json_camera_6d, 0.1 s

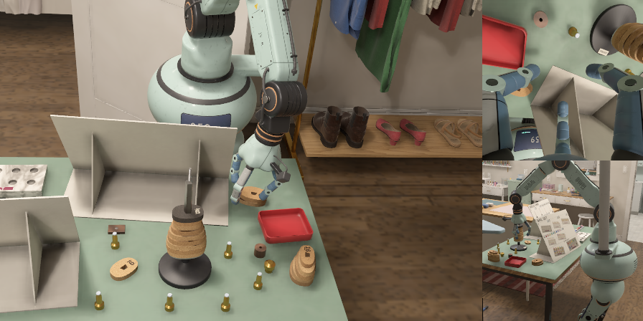R 10 68 1338, -31 77 55, -95 -24 -19, 70, tips 0 -43 147, 38 22 147, -37 22 147. Base. Camera 991, 9 -81 -58
{"arm": {"position": [0.010, 0.068, 1.338], "rotation": [0.018, 0.587, -0.809, -0.952, -0.237, -0.193], "gripper": 0.070, "thumb": [0.000, -0.043, 0.147], "index": [0.038, 0.022, 0.147], "middle": [-0.037, 0.022, 0.147]}, "base": [0.000, 0.000, 0.000]}

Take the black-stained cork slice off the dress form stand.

{"arm": {"position": [-0.013, 0.073, 1.293], "rotation": [0.089, 0.582, -0.808, -0.926, -0.251, -0.282], "gripper": 0.069, "thumb": [0.000, -0.042, 0.146], "index": [0.037, 0.022, 0.147], "middle": [-0.037, 0.022, 0.147]}, "base": [0.000, 0.000, 0.000]}
